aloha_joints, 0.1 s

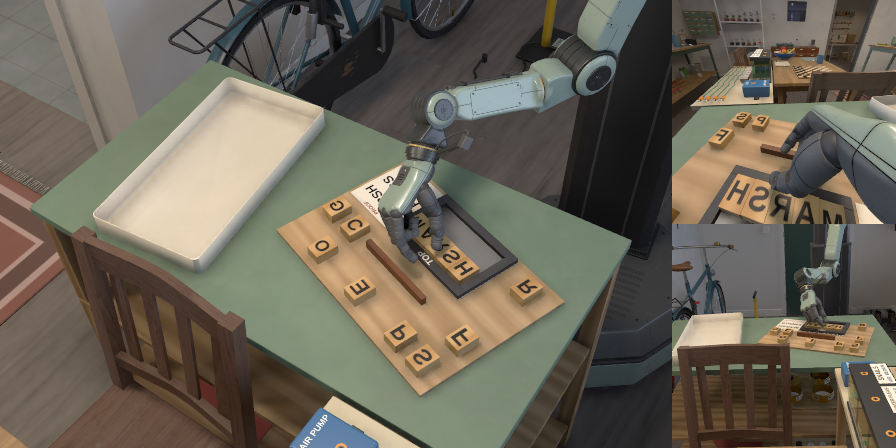R joints 37 14 87 35 -66 0, 639 -228 873, 28 48 -83, 86 -50 1, 19, tips 20 30 149, 20 84 150, 8 52 89, -13 48 79. Torso joints 696. Camera 1613 183 2130, -57 -35 -75, -46 88 -6
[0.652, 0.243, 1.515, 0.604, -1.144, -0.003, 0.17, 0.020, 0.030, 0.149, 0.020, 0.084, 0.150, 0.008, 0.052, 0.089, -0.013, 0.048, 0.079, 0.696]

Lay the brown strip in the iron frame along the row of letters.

[0.713, 0.323, 1.375, 0.681, -1.133, -0.088, 0.15, 0.019, 0.032, 0.148, 0.020, 0.080, 0.150, 0.007, 0.052, 0.089, -0.013, 0.048, 0.079, 0.696]
